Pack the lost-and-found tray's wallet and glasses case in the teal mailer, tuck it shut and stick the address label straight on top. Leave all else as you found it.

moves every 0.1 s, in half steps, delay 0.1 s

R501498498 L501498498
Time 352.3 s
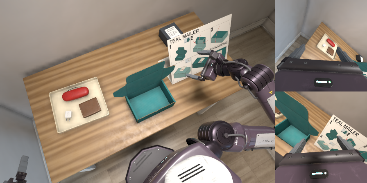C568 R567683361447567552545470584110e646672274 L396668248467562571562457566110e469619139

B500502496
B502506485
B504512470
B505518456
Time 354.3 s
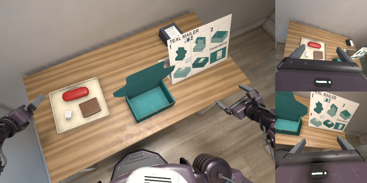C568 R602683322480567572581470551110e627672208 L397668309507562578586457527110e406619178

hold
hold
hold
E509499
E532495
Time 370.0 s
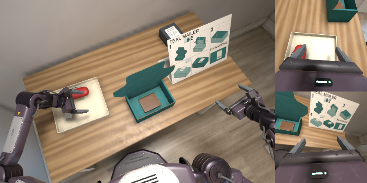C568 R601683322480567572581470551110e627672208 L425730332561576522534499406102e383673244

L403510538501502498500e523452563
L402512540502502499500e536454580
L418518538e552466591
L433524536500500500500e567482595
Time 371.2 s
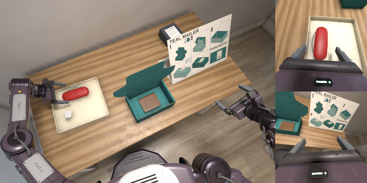C568 R601683322480567572581470551110e627672208 L400741347564574521531500405102e396664267

L501500496502500501495
hold
hold
L501498498
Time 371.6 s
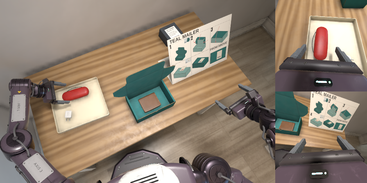C568 R601683322480567572581470551110e627672208 L400741347563574521531500405102e396664266

L501498498500500500495
L501498498500500500495
L501498496500500500496
hold
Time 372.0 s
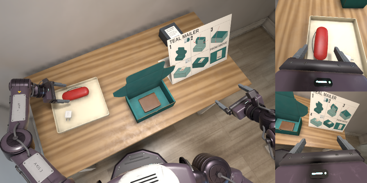C568 R601683322480567572581470551110e627672208 L400741347563574521531500405092e396664267

L504504499
L520520504
L531534507
L533536510e503516503
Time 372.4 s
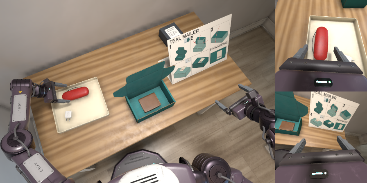C568 R601683322480567572581470551110e627672208 L402743347563574521531500405091e396666267

L531532509e504512501
L527528506e505514504
L522522504
L512512502
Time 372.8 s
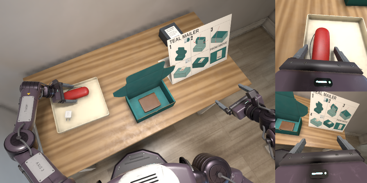C568 R601683322480567572581470551110e627672208 L409750350563574521531500405091e397669267

hold
hold
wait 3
L501498496
hold
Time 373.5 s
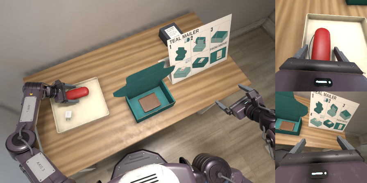C568 R601683322480567572581470551110e627672208 L410752350563574521531500405091e397670267

hold
L501498498500500500495
hold
hold
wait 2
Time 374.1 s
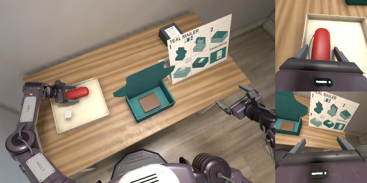C568 R601683322480567572581470551110e627672208 L410752350563574521531500405086e397670267

L501498498500500500495
hold
L501498498500500500495
hold
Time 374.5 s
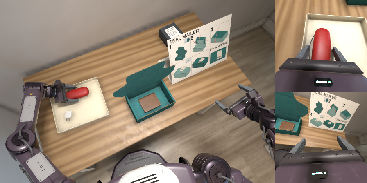C568 R601683322480567572581470551110e627672208 L410752350563574521531500405076e397670267

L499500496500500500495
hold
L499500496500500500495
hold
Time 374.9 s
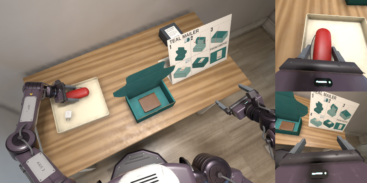C568 R601683322480567572581470551110e627672208 L410752350563574521531500405071e397670267

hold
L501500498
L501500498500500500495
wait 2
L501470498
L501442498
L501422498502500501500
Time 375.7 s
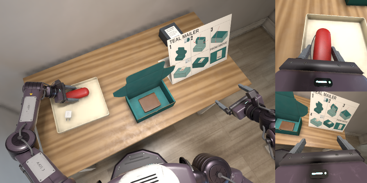C568 R601683322480567572581470551110e627672208 L410750350564574521531499405070e396669267

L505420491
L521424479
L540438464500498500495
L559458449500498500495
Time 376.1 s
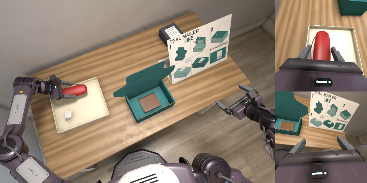C568 R601683322480567572581470551110e627672208 L413732348563575522532501405070e389659257

L571474438501498498500
L577486431501498498495
L577488431499496498500
L579488432
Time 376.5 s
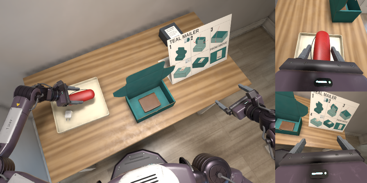C568 R601683322480567572581470551110e627672208 L427727336562575523534501406070e383661244

L581488432500498500500
L582488435500496500500
L582490437
L584490444501498498500
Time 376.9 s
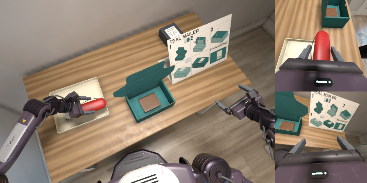C568 R601683322480567572581470551110e627672208 L444725322562575525537500407069e379663232

L590490452501496498500
L595492462
L599494476500498500500e508498544
L599496496500496500500e515496569
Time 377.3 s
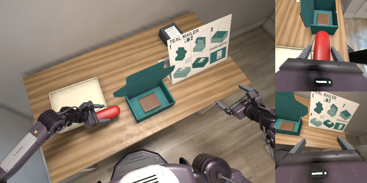C568 R601683322480567572581470551110e627672208 L464723312561574526539500408069e379664231

L598498513
L596500527500498500500
L594500535
L592500542501498498500
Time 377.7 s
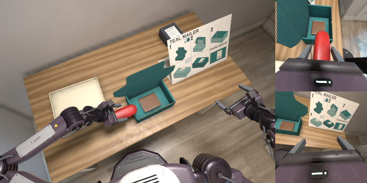C568 R601683322480567572581470551110e627671208 L486723314561575527541500409069e385664249

L588502547502496499500e563500590
L584504553
L578502555
L565502547500498500500
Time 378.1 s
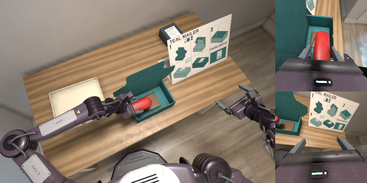C568 R602683322480567572581470551110e627672208 L508725326560574529543500410069e402665273

L548502535
L524500518
hold
hold
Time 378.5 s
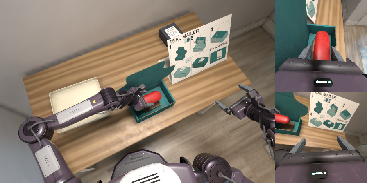C568 R602683322480567572581470551110e627672208 L517725333560575529543500410069e409665279

hold
hold
hold
hold
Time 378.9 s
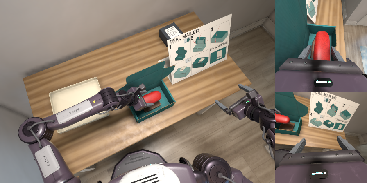C568 R601683322480567572581470551110e627672208 L517725333560575529544500410069e409665278

L496498499
hold
hold
hold
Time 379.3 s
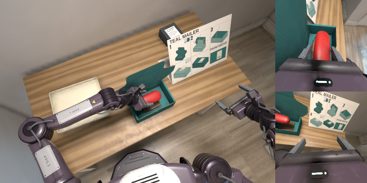C568 R602683322480567572581470551110e627672208 L517725333560575529543500410069e409665278

L506524502
L513548506
L516562509
L516560511
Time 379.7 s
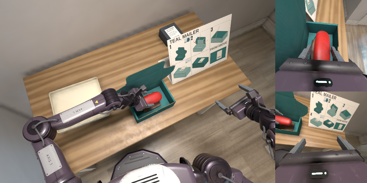C568 R602683322480567572581470551110e627672208 L519732334560575529543500410069e411668280

L515556507
L511550505
L509540505
L507526504
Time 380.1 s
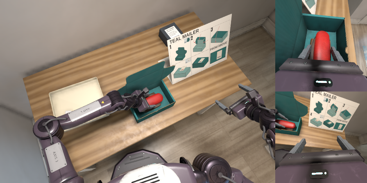C568 R602683322480567572581470551110e627672208 L522744337560574529543500410069e415675282

L500522500
hold
hold
L499520498
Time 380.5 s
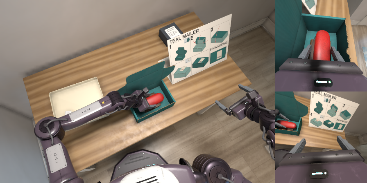C568 R601683322480566572581470551110e627672208 L523745337562573529543499410069e416677282

L499520498501500504521
hold
hold
hold
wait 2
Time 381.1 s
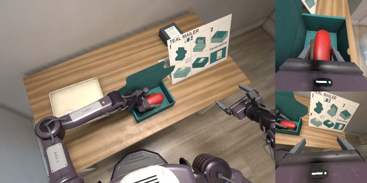C568 R601683322480567572581470551110e627672208 L523745337561573529543500410069e416677282

hold
hold
hold
hold
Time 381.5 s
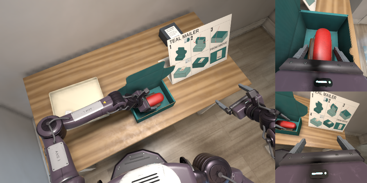C568 R602683323480567572581470551110e627672208 L523748338560574529543500410090e417677282

hold
hold
hold
L490468491
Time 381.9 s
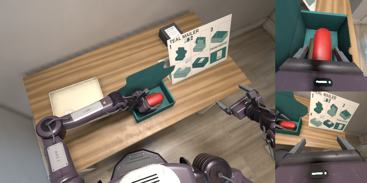C568 R602683322480567572581470551110e627672208 L523748337560574529543500410090e417677282

L482436484
L475420480
L473418477
L470414474
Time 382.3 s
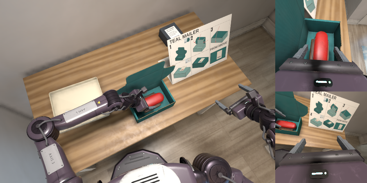C568 R601683322480567572581470551110e627672208 L519734334560574529543501410090e412672280

L464416468
L451420460e451454462
L442422451
L436424447
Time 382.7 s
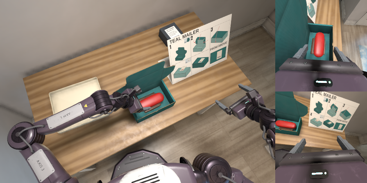C568 R602683322479567572581470551110e627672208 L510716327560574529543501410090e403662274

L436430449
L446440457
L460454467
L479476481
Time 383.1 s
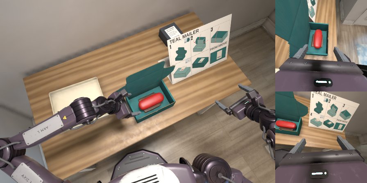C568 R601683322480567572581470551110e627672208 L497702317560574530543501410090e392656261

hold
hold
hold
L499498498 B497494503
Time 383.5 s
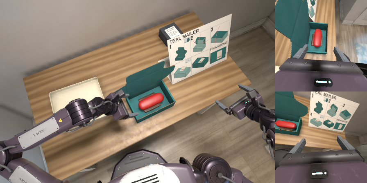C568 R602683322480567572581470551110e627672208 L496700316560574529543500410090e390655258

B492484508
B487472513
B483463517
B479454522
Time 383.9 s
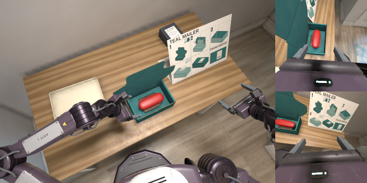C568 R608683323477567571579469554110e639672209 L503700313559574531546500411090e400655251

B476448525
B474444527
B474443527
B474444527
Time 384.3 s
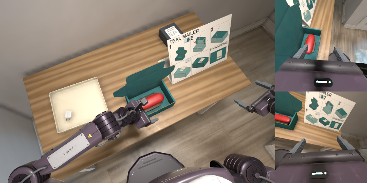C568 R624683326472567569575470559110e658672214 L520700308557574535552500415090e417655241

B476447525
B478452523
B481460520
B485469515
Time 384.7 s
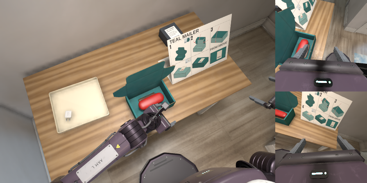C568 R640683330467567567570470565110e683672221 L537700304554575539559500419090e441655229

B491479510
B496491505
hold
hold
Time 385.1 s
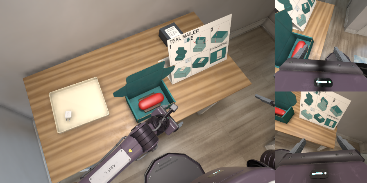C568 R645683331465567566568470567110e693672225 L543700303553575541561500421090e451655224

hold
hold
hold
hold
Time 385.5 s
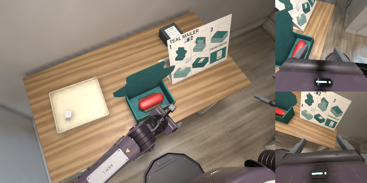C568 R644683331465567566568470566110e693672225 L542700303553574541561500421090e451655225

hold
hold
R469510503501494498460 L467500489499500502495
R441524509503488499460 L443502480498502504500
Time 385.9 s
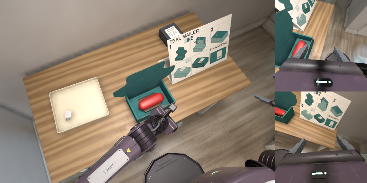C568 R644683331465567566568470567110e693672225 L542700303553575540561500420090e451655225

R440524506503488499460 L441502479
R454516505501492498500 L454502484499502502500
R461514504501492498460e507502529 L462502486499502502495
R465516506503492499460e505522537 L463502489
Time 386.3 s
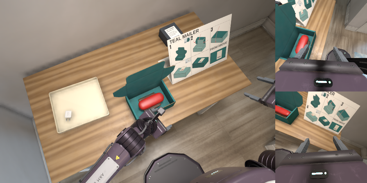C568 R632688334461566564562468572075e695671230 L530701300552576539560501420080e448656215

R465516506503494499468e501558560 L462504486499500502495
R461514504501494498500e494584586 L459504487498502504500
R459514505501492498500e485582590 L459502487498502504495
R458516507501490498500e481562576 L458502489
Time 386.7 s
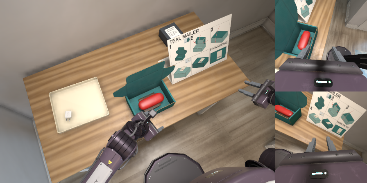C568 R624692335458566563558467574036e694682242 L522702297551577538559501419070e447657208

R459514505502492496500e483542561 L458502486499500502495
R454516505502490496500e490514547 L452500483498502504500
R432524511502484496500e508464539 L431502476498504504495
R412528520500480496500e520418552 L411506472497504505500
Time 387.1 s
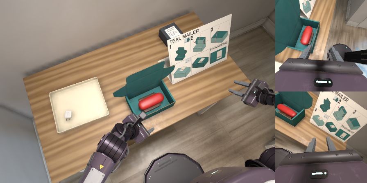C568 R614696337454566560551465578036e691692256 L511702294550579537558501418060e446657202

R402528526498476492500 L400508470495502504495
R400524530496472491500 L399508472495502504500
R404516534492470489500 L400506475497504505495
R410510535491468488500 L402504479496504507500
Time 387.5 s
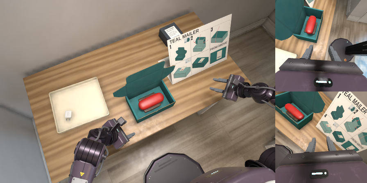C568 R593703344449571548533464587036e692673272 L489704288548581534556501417050e446658192

R417502535489468487500 L401502494495504509495e500486513
R425496537487468486500 L410500515494506511500e501466544
R432494538485470485500 L434494550493508512495e505446583
R439492537485472485500 L464488578491508513500e515434611
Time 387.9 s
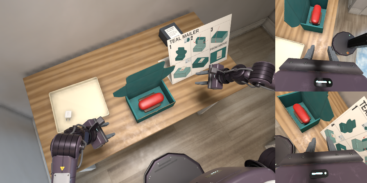C568 R575703352448580529507471595036e679653295 L469705289545585529553501415040e446655194

R443488537486470483500 L492484594492506514496e528428616
R446486537486470483500 L514482596493506512500e544424615
R448484533485472485500 L523482595495506513500e557430613
R448484533485472485500 L527482592496504511500e565452615
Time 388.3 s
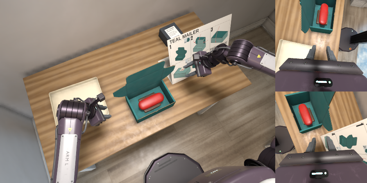C568 R562701361455589508483482597036e658639309 L467702310539590521548500412036e452640217

R449484536486472483500 L527482592495504509500
R449488536486474483500 L526486590495504509500
R457488529489478487500 L523488574498504508500
R469488519493484492500 L520490552499504506500
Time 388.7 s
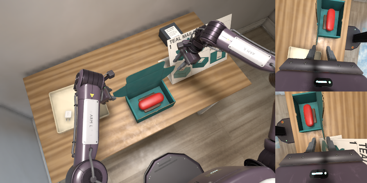C568 R551699369466593489461497592036e627631315 L472698330533593516544499410036e467632241

R483488507497492496500 L513492523
hold
L501498494
hold
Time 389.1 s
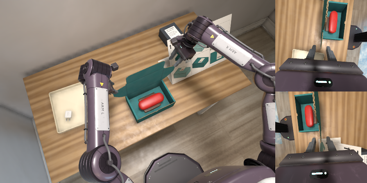C568 R547697371469594485456500590036e611630314 L474697335531594515543500410036e476631250

hold
hold
R503502495 L505502496
hold
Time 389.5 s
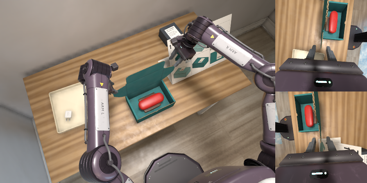C568 R547698371469594485456500590036e611630314 L474697336531594515543500410036e476632250

hold
hold
hold
R497518494 L507518499
R490536490 L513536500
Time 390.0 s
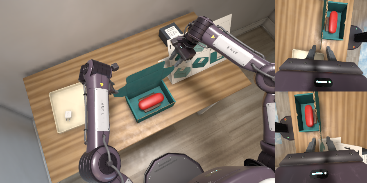C568 R548698371469594485457500590036e612630314 L474698335531594515543500410036e476632250

R488544489 L515546501
R487544491 L514542503
R488540489 L515540501499500502500
R490536490 L515536501
